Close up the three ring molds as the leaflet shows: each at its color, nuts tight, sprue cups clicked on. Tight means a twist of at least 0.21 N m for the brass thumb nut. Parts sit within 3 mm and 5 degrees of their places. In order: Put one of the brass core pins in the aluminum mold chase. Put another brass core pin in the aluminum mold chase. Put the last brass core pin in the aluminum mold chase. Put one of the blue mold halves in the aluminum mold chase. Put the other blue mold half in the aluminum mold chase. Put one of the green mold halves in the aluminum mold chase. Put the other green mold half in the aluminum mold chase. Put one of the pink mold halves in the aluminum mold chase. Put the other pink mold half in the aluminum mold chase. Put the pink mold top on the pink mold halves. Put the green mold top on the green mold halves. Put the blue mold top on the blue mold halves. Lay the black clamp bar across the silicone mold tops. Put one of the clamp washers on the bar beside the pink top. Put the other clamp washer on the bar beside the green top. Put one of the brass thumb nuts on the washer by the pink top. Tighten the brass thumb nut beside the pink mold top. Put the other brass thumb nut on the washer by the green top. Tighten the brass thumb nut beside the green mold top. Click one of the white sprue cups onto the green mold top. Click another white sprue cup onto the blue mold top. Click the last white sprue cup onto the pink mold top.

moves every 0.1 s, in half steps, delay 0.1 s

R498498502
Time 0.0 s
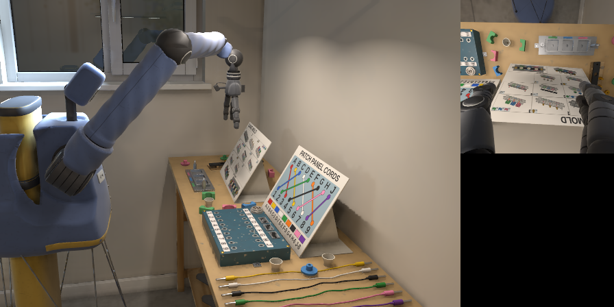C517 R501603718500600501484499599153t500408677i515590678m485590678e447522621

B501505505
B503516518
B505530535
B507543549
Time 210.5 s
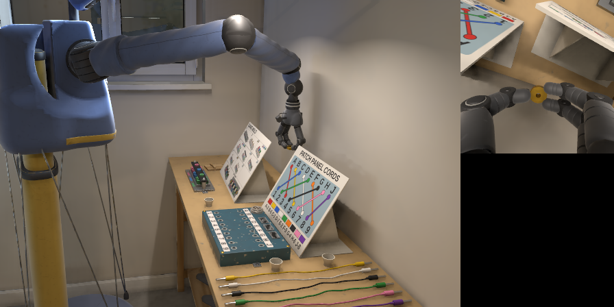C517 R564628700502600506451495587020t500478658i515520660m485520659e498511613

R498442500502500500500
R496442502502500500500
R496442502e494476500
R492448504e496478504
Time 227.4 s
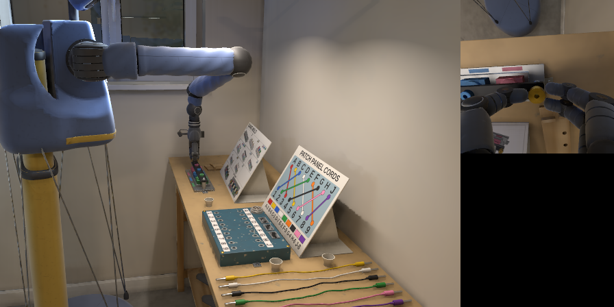C517 R456670785500600500482500598028t500473658i515522659m485523660e503538700

R498498502498402500500i500501500m500501500e496468512
R498498500500404502500t500501500
R498498502500404502500e492468514
R498498500500402500500
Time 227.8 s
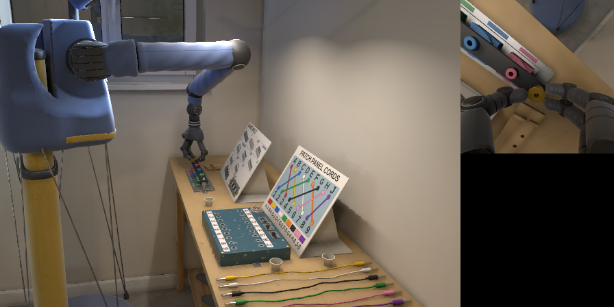C517 R456669785500600500421500562028t500473658i515523659m485524660e501531703

R496496502500402500500i500501500
R496496502500402500500e490466516
R498498500498404500500
R498496502500402500500
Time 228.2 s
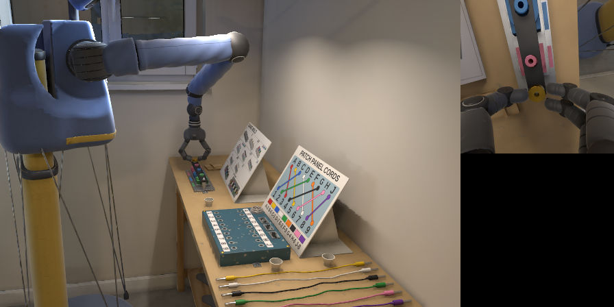C517 R456669785500600500400500502028t500474658i515524659m485524660e499523707

R496498502500402500500e489468518
R498498500500402500500
R498498500500400500500e485464520
R498498500500398500500m500501500
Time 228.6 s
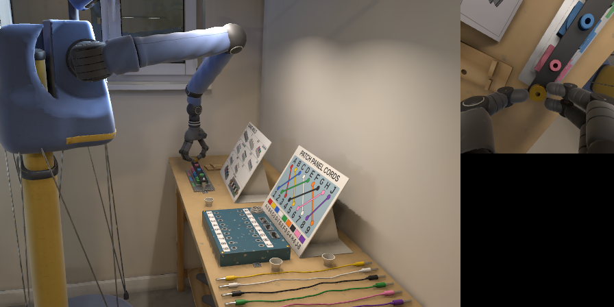C517 R456669785500600500431500427028t500474658i515524659m485524660e496515711

R498496502498398500500i500500501
R496496502498400502500e481466525
R498498500500400502500
R498498500500398500500e479464525
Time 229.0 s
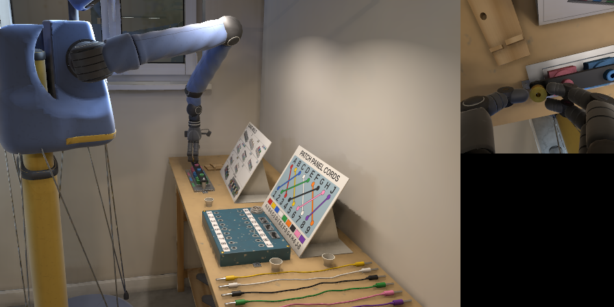C517 R456670785500600500501500400029t500474658i515524660m485525660e492507717

R496498500500400500500t500503501i500497500m500498500
R496496500500414500500t500505501i500495500m500495500e500498500
R496498500500434500500e525536471
R498498498500462500500t500502499i500498499m500498499e527542469
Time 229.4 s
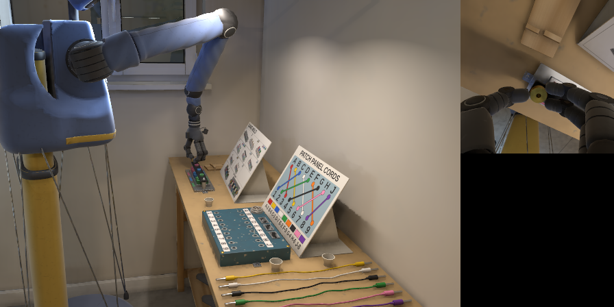C517 R456669785500600500561500421026t500475659i515523660m485524660e489502721

R500498500t500505496i500494497m500496498
R498500502500498500500t500509494i500492495m500494496
R496498502t500510494m500494497
R496496502500502500500t500510496i500493498m500493498
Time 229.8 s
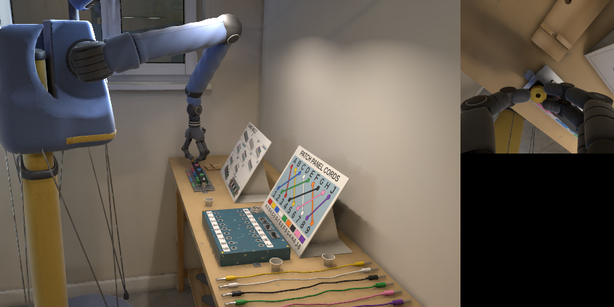C517 R456669785500600500579500438020t500478658i515520659m485520659e492507717

R496498502500520500500t500506498i500495499m500496499e521538473
R498498500500542500500t500505499e529558463
R500498500500568500500t500504498i500495498m500496498
R498498500500590500500t500504498i500496498
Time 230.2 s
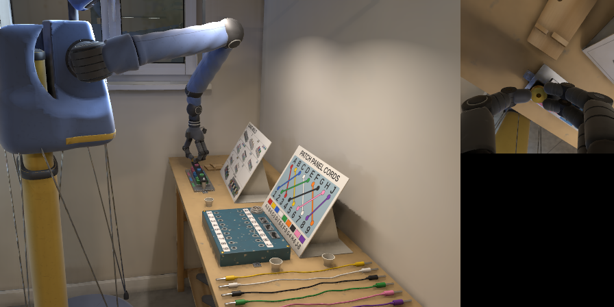C517 R456669785500600500569500427019t500479658i515520660m485520659e495512713

R496500500500600498500
R496500500500600498500t500503498i500497499m500498499e513540482
R496498500500598500500
R496498500500596500500
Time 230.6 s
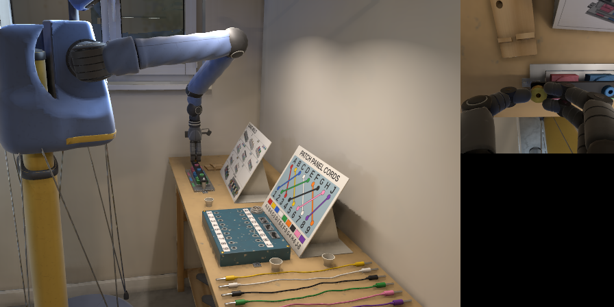C517 R456669785500600500505500400019t500478658i515520660m485520659e498521708

R496500500500598498500t500503499e510538484
R494500502502598498500i500498499
R494498502502596498500
R494498502500598500500e508536484
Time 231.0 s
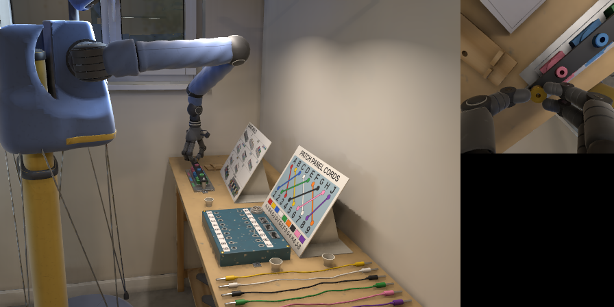C517 R457669785500600500444500417020t500478658i515520660m485520659e501528704

R494500502500598500500
R494498502500594498500
R494498502500590498500
R494498502500588500500
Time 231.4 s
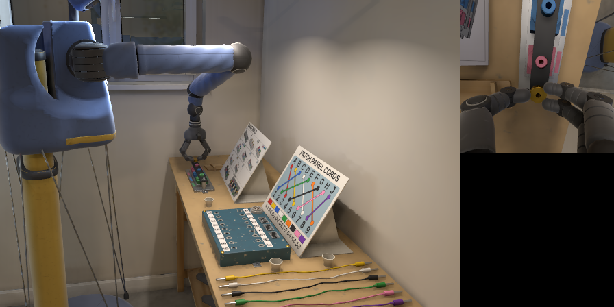C517 R457669785500600500401500484020t500478659i515520660m485520659e502536700

R494498504500588500500e502504498
R494498504500594498500
R494498504500596498500e502522494
R494500504500596500500
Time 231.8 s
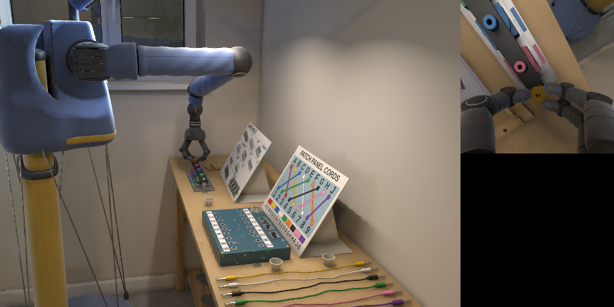C517 R456669784500600500413500550020t500477659i515520660m485519659e503539699

R494500502500598500500m500500501e502532490
R494500504500598498500
R494498504500598498500
R494498504502596498500m500500499e502528488
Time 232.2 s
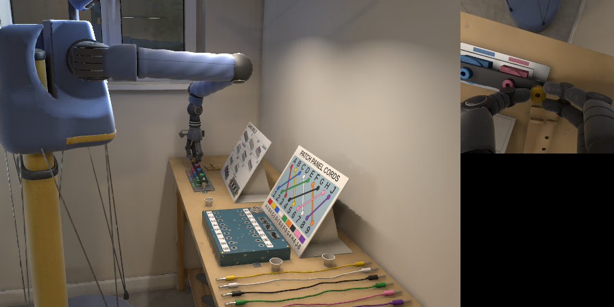C517 R456669784500600500460500592020t500477659i515519660m485519659e503546697

R496500504502598498500t500503498m500500499
R496500504500586500500i500499500e500494502
R496500504500568500500t500503499e498458516
R496498504500544498500t500501500i500501500
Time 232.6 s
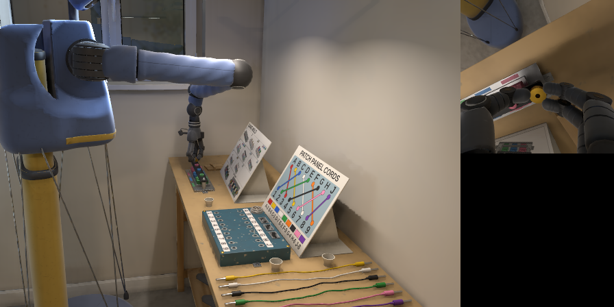C517 R456670784500600500537500593020t500477658i515519659m485520659e503549695

R496496504500520500500t500500501
R498498504500490500500t500498500i500502500m500501500e500496500
R498498502500462500500t500497500i500503500m500503500e498482508
R496498502500438500500t500497500i500503500
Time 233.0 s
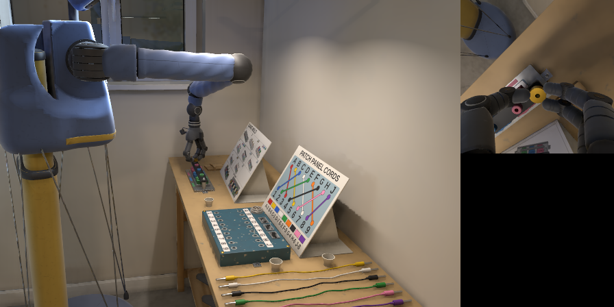C517 R456670785500600500552500585021t500476659i515520660m485520659e503545697

R498498502500418500500t500498500
R498496502500406500500e498472508
R498498500498402500500i500501500
R498498502500402500500e494468514
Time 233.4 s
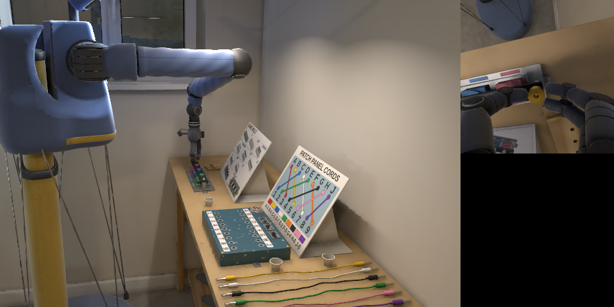C517 R456670785500600500507500600027t500473659i515522660m485523659e503539699

R498500500500402502500
R498496500500402502500
R498496500498402500500e494466514
R498498500498402500500
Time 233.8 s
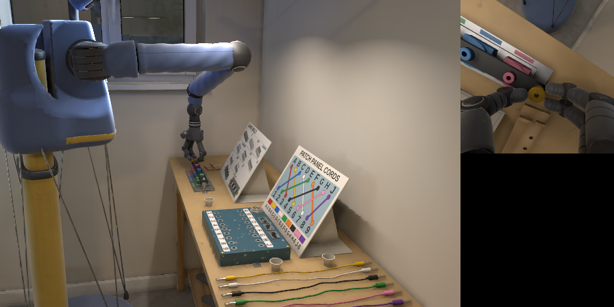C517 R456670785500600500438500578028t500473659i515523660m485523659e502532702

R498496502500404500500i500501500m500501500e492466514
R496498500500402500500t500501500m500501501
R498496502500404500500e490468516
R498498500500402500500i500501500m500501501
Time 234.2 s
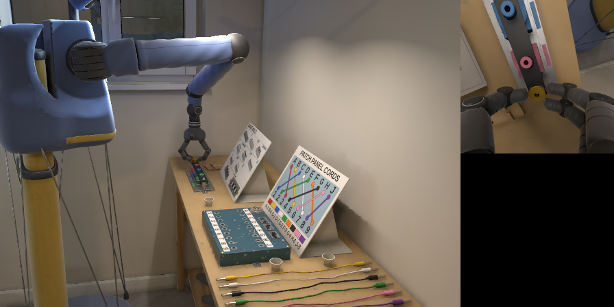C517 R456670785500600500400500508028t500473659i515524660m485523659e500525706

R498498502500402500500e487466520
R496498502498402502500
R498496502498400500500
R498496500500398500500e485464520
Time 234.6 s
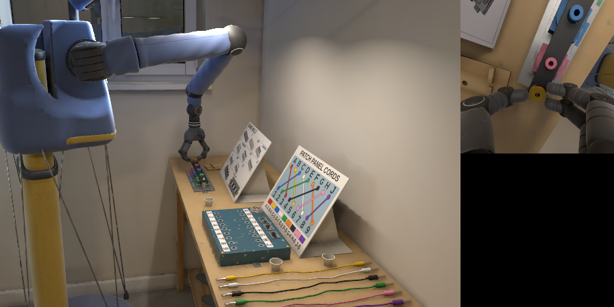C517 R456670785500600500421500439028t500474659i515524660m485524660e497517711

R498498500500398502500
R498498500500398502500
R498498502500398500500e481466525
R496498500500400500500
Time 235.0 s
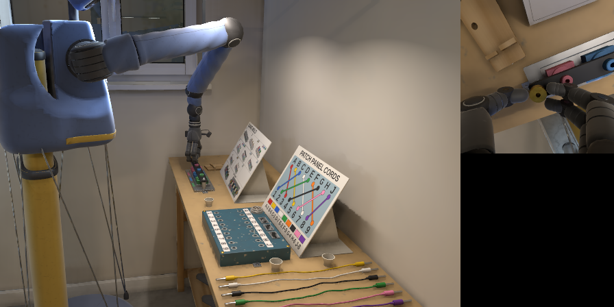C517 R456670785500600500486500401028t500474659i515524660m485524660e493509715

R496496500500400500500e477464527
R496496500500402500500t500505500i500496500m500496500
R498496500500418500500t500503499i500499500m500499500e504508496
R498498500498438502500t500507497i500495498m500495498e531546465
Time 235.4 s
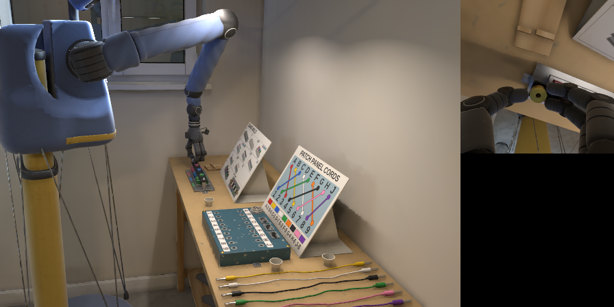C517 R456670785500600500557500418027t500474659i515524660m485524660e488501722

R500500498500466502500t500500499i500499500m500499500e525542471
Rt500505497i500495498m500495498
Rt500510495i500492497m500492497
Rt500513493i500490495m500490495
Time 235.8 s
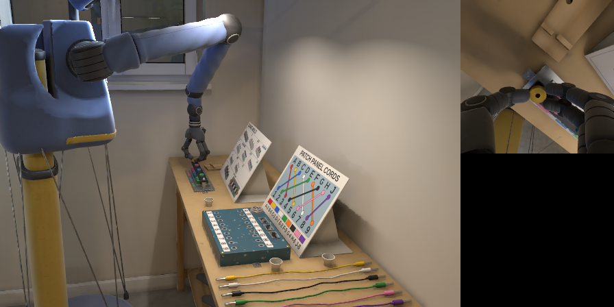C517 R456670785499600500579501439021t500477658i515521659m485520659e492506717

R496498502500506498500t500511495i500493497m500491496e508514492
R498498502500524500500t500511496i500492497e523546471
R498498500500548500500t500508497i500493498m500492497e529556463
R498498500500574500500
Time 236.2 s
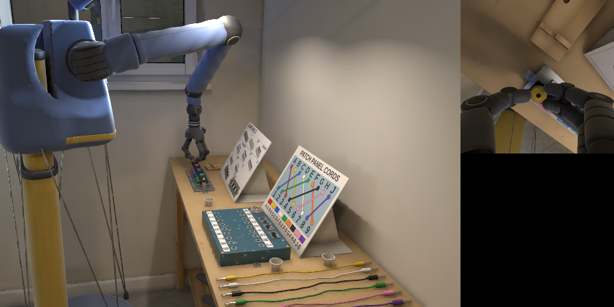C517 R456670785500600500577500436019t500479657i515520659m485520659e494510714

R498500500500590498500t500506497i500495498m500494497
R496500500500598498500t500505498i500496498m500495498
R496500500500598498500t500504499i500497499m500496499e515538478
R496500500500598500500t500503499i500498499
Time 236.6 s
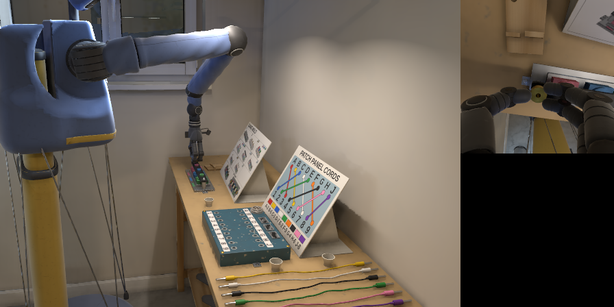C517 R456669785500600500522500402019t500479658i515520659m485520660e498519709

R496500500500598500500m500497498e510538484
R496500500500598500500
R496500502500598498500t500502499
R494500502500598498500m500497499e510536484
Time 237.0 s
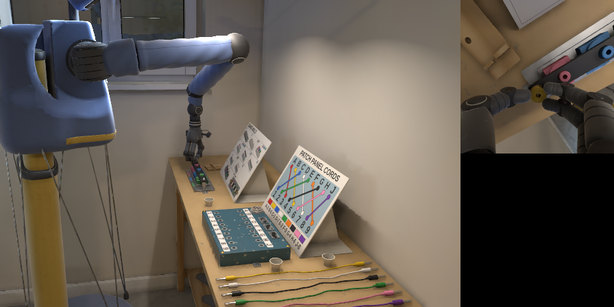C517 R457669785500600500451500413019t500478658i515520659m485520660e500527705

R494500502500598498500t500503499
R494500502500598498500t500504499m500496499
R494500502502596498500
R494500502502592500500m500497499
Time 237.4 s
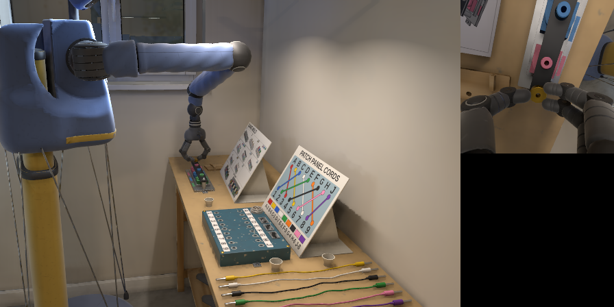C517 R457670785500600500405500468019t500478658i515520659m485519659e502534701

R494500502500588500500
R494500504500590498500e500502506
R494500504500594498500m500498499
R494498504500598500500t500504499e502518494
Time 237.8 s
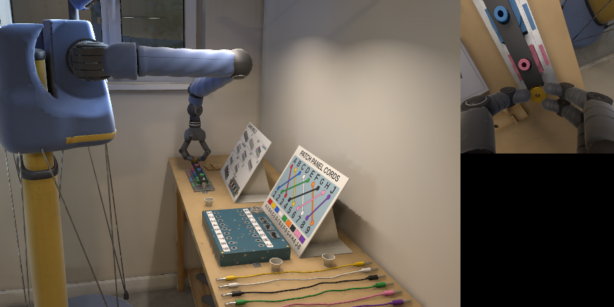C517 R457670784500600500406500534019t500478658i515519659m485519659e503539699

R496500504500600500500i500499500
R496500504500600500500
R494500504500598498500e502532490
R494500504500598498500t500504498
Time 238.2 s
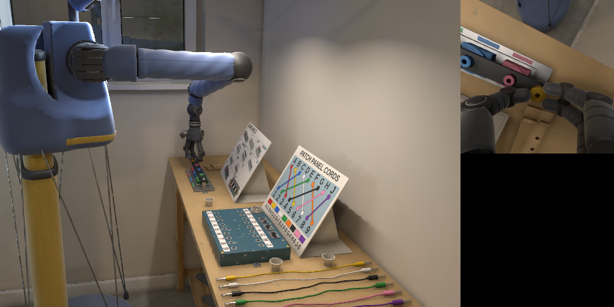C517 R456670784500600500446500584019t500477658i515519659m485519659e503545697

R494500504500598498500e502530488
R496500504502598500500
R496500504500586500500t500503499e500492502
R496500504500570500500m500499500e498458516
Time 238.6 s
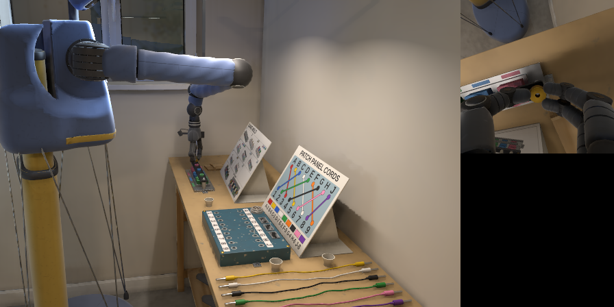C517 R456670784500600500524500597019t500477658i515519659m485519659e503551695

R496498504500542498500t500501500m500499500
R496498504t500499500i500501500m500500501e500490502
R498500504500488500500t500498500i500502500m500502500e500492502
R498500504500460500500t500497500i500504500m500503500
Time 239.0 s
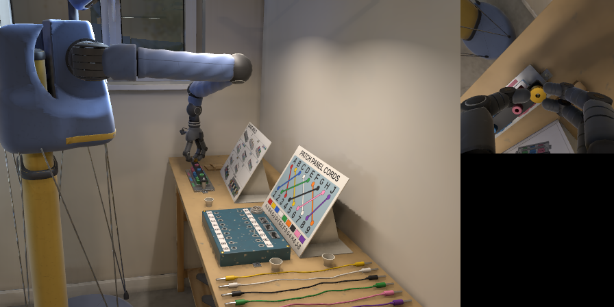C517 R456670784500600500556500583020t500477658i515519659m485519660e503545697

R498498502500434500500t500497500m500503499
R498496502500416500500e498474508
R498498500500406500500
R498498500498402500500m500501500e498470510
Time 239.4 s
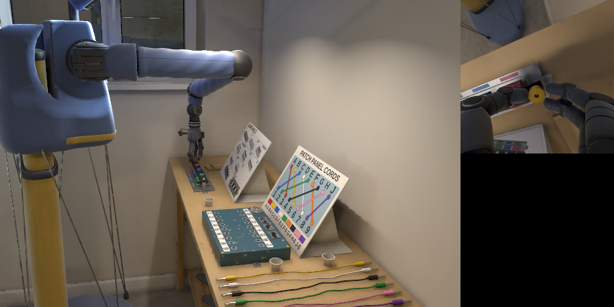C517 R456670785500600500514500599027t500473658i515523659m485522659e503541699

R498496500500400500500
R498498500500402500500i500501500m500501500e496468510
R498498500498404502500t500501500
R498496502498404500500m500501501e494468514
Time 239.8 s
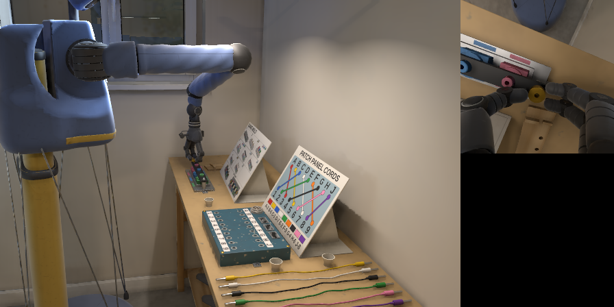C517 R456670785500600500444500583028t500473658i515523659m485523659e502534701

R498498502500402500500t500501501m500501501
R498498502500404500500e492466514
R496498500498402500500
R496496502500402500500i500501501e490466516
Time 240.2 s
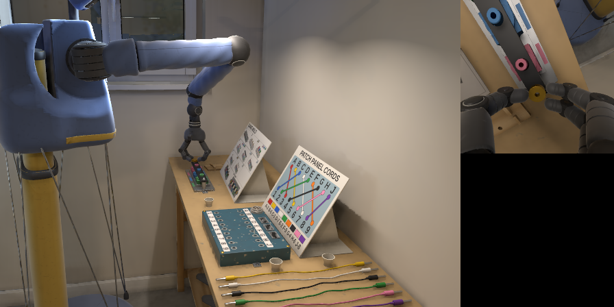C517 R456670785500600500406500534028t500474658i515524659m485524660e500527705

R498498502500402502500
R498498500500402502500e488466516
R496498500500400500500
R498496500500400500500
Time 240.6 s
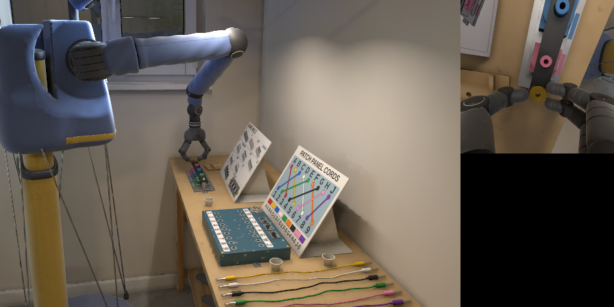C517 R456670785500600500412500453028t500474659i515524660m485524660e498519709

R498496500498400500500e485466522
R498496502500398500500
R496498502500398500500e481464525
R498498500500400500500
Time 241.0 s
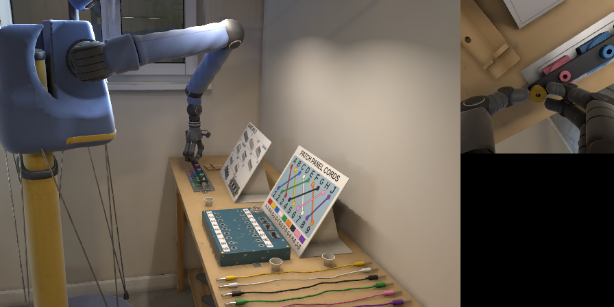C517 R456670785500600500469500405028t500474659i515525660m485524660e494511714

R498498500500398500500e481466523
R498498500498398502500
R496498500498404502500t500505500i500495500m500496500
R498496502500422500500t500503499i500498499m500498499e506510494
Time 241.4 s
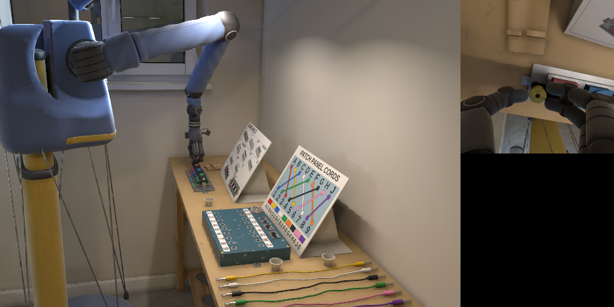C517 R456670785500600500544500410028t500474659i515525660m485524660e489503720

R496496500500440500500t500507497i500494498m500494498e529542467
R498500498500468500500t500501499i500498499m500498499
Rt500506497i500494498m500495498
Rt500511495i500491496m500492497
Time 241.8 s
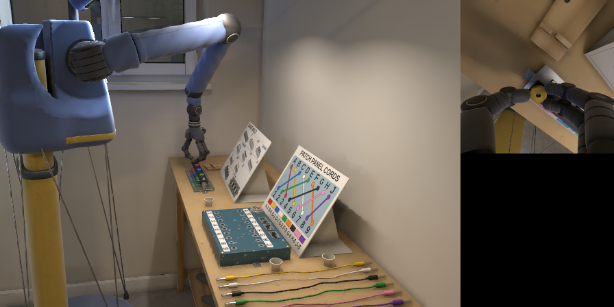C517 R456670785500600500578500438021t500477658i515521659m485520659e492506717

Rt500513494i500491496m500491496
R498498500500506500500t500511495m500491497e512520486
R498498500500526500500t500510496m500492497e521536473
R498498500500552500500t500508496i500492497
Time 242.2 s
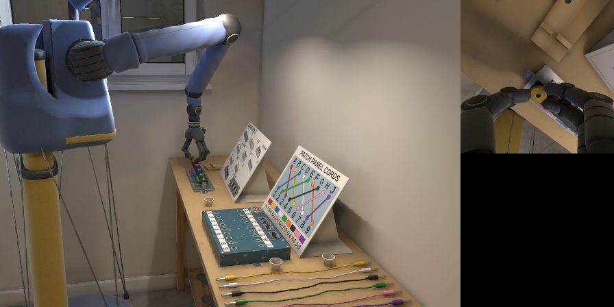C517 R456670785500600500578500438019t500478658i515520659m485520659e492507717

R498500500500576500500t500507497i500493497m500494497
R496500500500594498500t500505498i500495498m500495498
R496500500502602498500m500496498e517540476
R496500500502602500500t500504499i500496499
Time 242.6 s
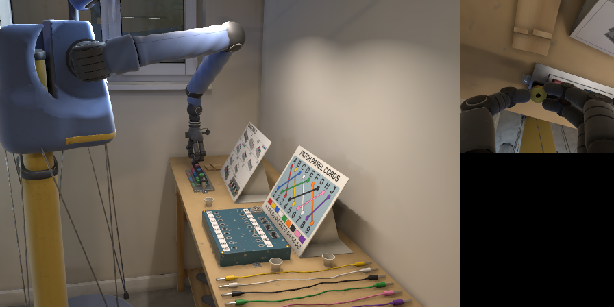C517 R456670785500600500545500411019t500478658i515520660m485520659e496515712

R496500500500602500500t500503499m500497499
R496500500500600500500e511542482
R494500502500598498500i500497499
R494500502500598498500t500503499i500497498
